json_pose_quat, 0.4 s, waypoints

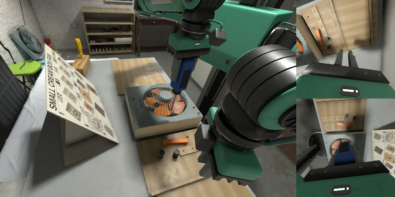R 571 121 1082, 1 1 -100, 98 -22 1, 42. L 696 332 1016, 0 0 -100, 71 70 0, 18. Base. Camera 882 344 1302, -48 -57 -66, -81 59 8
{"right": {"position": [0.571, 0.121, 1.082], "rotation": [0.002, 0.779, 0.626, 0.007], "gripper": 0.042}, "left": {"position": [0.696, 0.332, 1.016], "rotation": [0.002, -0.384, -0.923, -0.001], "gripper": 0.018}, "base": [0.000, 0.000, 0.000]}

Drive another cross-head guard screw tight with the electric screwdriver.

{"right": {"position": [0.477, 0.155, 1.073], "rotation": [0.000, 0.776, 0.631, 0.006], "gripper": 0.032}, "left": {"rotation": [0.003, -0.384, -0.923, -0.002]}}
